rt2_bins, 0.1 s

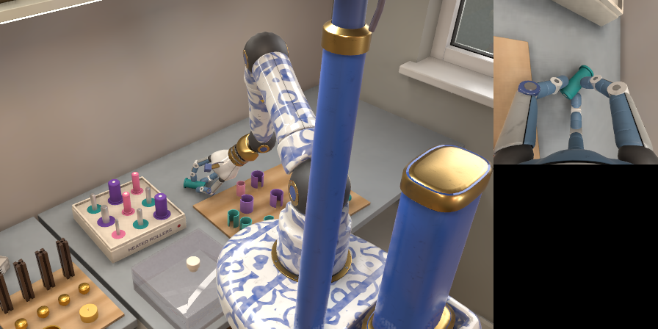R 583 -146 805, 60 38 -70, 76 -54 36, 23, tips 0 -22 146, 15 8 145, -17 11 145. Base. Camera -419 674 1750, 58 -59 -56, -70 -71 2

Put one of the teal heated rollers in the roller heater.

0 127 128 136 128 130 126 255 128 128 128 128 128 128 128 128 128 128 128 128
